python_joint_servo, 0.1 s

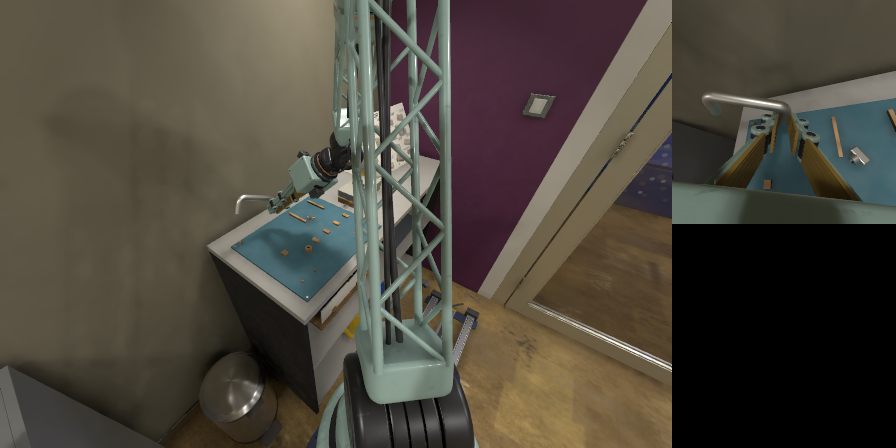R joints 47 27 131 88 42 -112, 629 -313 105, 66 27 -70, -10 -89 -44, 18. Torso joints 46. Head -53 39. Camera 31 141 618, 46 -62 -63, -80 -60 0
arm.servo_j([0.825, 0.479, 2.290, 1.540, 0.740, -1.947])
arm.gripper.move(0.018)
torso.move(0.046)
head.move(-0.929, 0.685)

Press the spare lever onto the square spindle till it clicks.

arm.servo_j([0.814, 0.510, 2.290, 1.645, 0.710, -2.265])
arm.gripper.move(0.008)
head.move(-0.928, 0.683)
